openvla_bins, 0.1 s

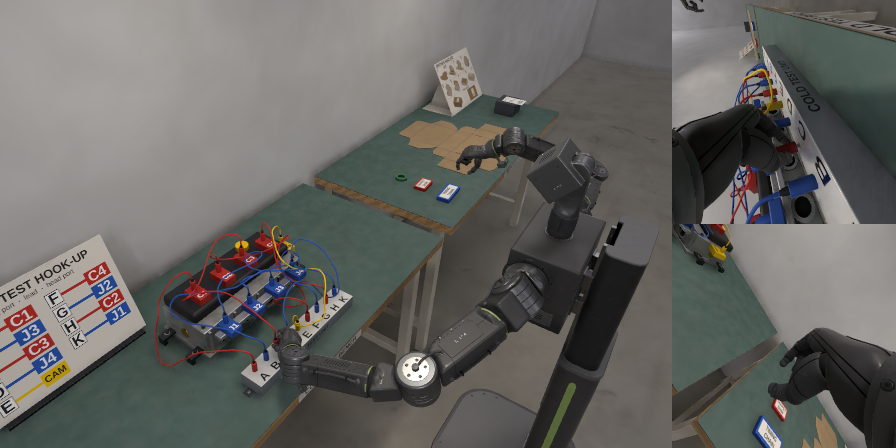R 450 -190 1765, -18 61 77, -92 -39 9, 15, tips 12 20 104, 13 59 105, 5 37 62, -8 34 55, -18 32 50. L -162 335 1388, -69 22 69, -50 54 -68, 0, tips 7 -33 103, 13 -52 106, 5 -38 53, -8 -36 47, -18 -35 43. Base. Camera 1137, 1 -82 -58

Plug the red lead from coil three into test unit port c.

128 128 128 128 128 128 49 128 128 128 128 128 128 128 128 128 128 128 128 128 128 128 128 129 128 128 128 128 0 129 128 128 128 128 128 128 128 128 128 128 128 128 128 128 128 128 128
